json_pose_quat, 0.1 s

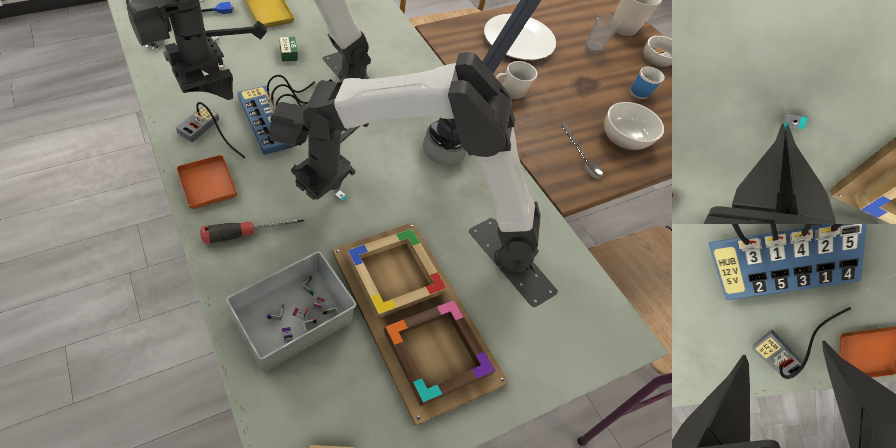R 399 -293 918, -2 4 -100, 6 100 4, 75. L 285 -6 833, -1 1 -100, -26 97 1, 1. Camera 666 521 1663, -33 -45 -83, -86 51 7
{"right": {"position": [0.399, -0.293, 0.918], "rotation": [0.009, -0.032, -0.999, -0.018], "gripper": 0.075}, "left": {"position": [0.285, -0.006, 0.833], "rotation": [0.005, 0.129, -0.992, -0.007], "gripper": 0.001}}

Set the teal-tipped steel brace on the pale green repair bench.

{"right": {"position": [0.399, -0.292, 0.918]}, "left": {"position": [0.286, -0.007, 0.828], "rotation": [0.002, 0.132, -0.991, -0.003], "gripper": 0.000}}
